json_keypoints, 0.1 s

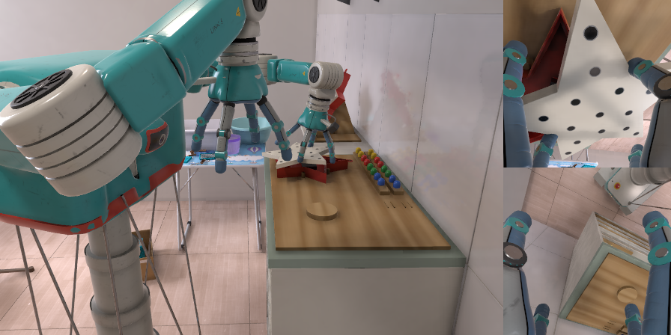R 395 -145 246, 0 0 -100, 1 100 0, 126, tips 0 -73 123, 72 0 123, 0 72 123, -72 0 123. L 397 359 79, -21 1 -98, -3 -100 0, 99, tips 0 56 123, 76 0 122, 0 -56 124, -84 0 118. Base. Camera 601 -685 436, -31 88 -36, 95 32 -2
{"right": {"points": [395.2, -144.7, 366.3, 394.2, -217.7, 246.3, 395.4, -71.6, 246.3], "thumb": [0.0, -72.6, 123.2], "index": [72.4, 0.0, 123.3], "middle": [0.0, 72.4, 123.3], "ring": [-72.4, 0.0, 123.3]}, "left": {"points": [422.1, 357.9, 195.9, 395.1, 299.1, 78.6, 398.8, 418.4, 78.6], "thumb": [0.0, 56.4, 123.2], "index": [75.9, 0.0, 121.9], "middle": [0.0, -56.4, 123.6], "ring": [-83.8, 0.0, 118.4]}, "base": [0.0, 0.0, 0.000]}

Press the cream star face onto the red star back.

{"right": {"points": [393.4, -144.8, 367.1, 392.7, -217.9, 247.1, 393.9, -71.8, 247.1]}, "left": {"points": [423.1, 377.8, 193.0, 386.4, 332.8, 75.6, 410.7, 434.7, 75.7], "thumb": [0.0, 29.0, 120.7], "index": [75.8, 0.0, 121.9], "middle": [0.0, -17.5, 117.6], "ring": [-84.7, 0.0, 118.1]}, "base": [-1.4, 0.0, 0.000]}
